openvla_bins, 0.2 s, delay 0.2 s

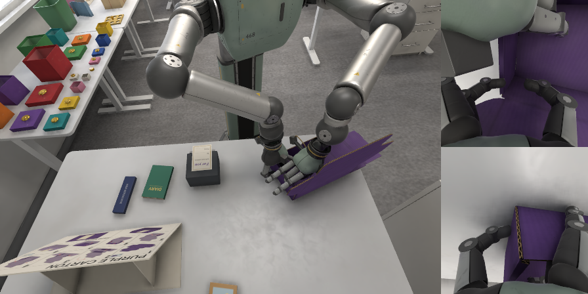R 211 96 831, 25 68 70, 79 -56 27, 7, tips 0 -13 129, 23 89 140, 0 11 130, -23 78 145. L 255 112 740, -15 66 73, 91 -20 37, 29, tips 0 24 129, 23 -103 129, 0 -22 129, -23 -102 129. Base. Camera 1566, -11 -57 -81

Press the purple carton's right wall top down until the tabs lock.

128 128 129 128 128 128 7 128 128 128 128 132 126 128 129 129 128 132 126 128 128 128 128 128 128 74 128 128 128 128 128 128 128 128 128 128 128 128 128 128 128
